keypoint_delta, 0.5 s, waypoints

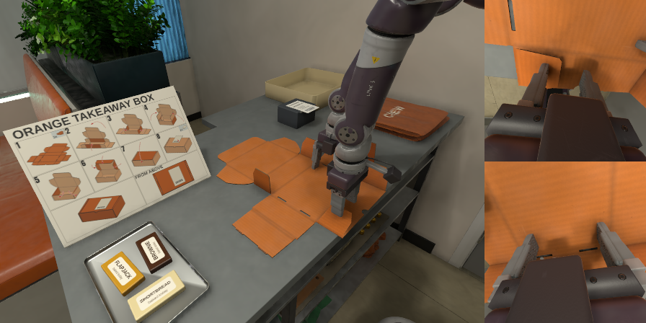R 237 483 640, -6 100 -5, -67 0 74, 93. L 226 468 482, 8 99 6, 75 -10 65, 50. Base. Camera 498, -4 56 83, 100 7 0

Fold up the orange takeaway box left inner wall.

R502511499500499494494500501 L438428467501499501501499501 B500500500
